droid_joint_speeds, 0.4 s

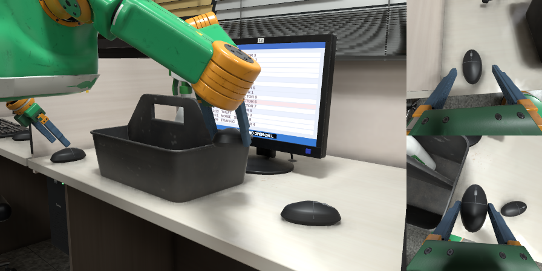R joints 35 49 -39 130 -133 95 42, 382 -159 141, 43 10 -90, 24 -97 1, 60. L joints -50 49 41 97 -99 42 -30, 301 442 66, 63 0 -77, 0 -100 0, 80. Torso joints 786. Camera -232 -710 299, 69 70 -18, 72 -70 -1

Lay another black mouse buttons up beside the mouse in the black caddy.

[0.89, -0.54, -0.66, -0.04, 0.58, 0.37, 0.25, 0.32, 0.00, 0.00, -0.01, 0.00, 0.00, 0.00, 0.00, 0.00, 0.002]
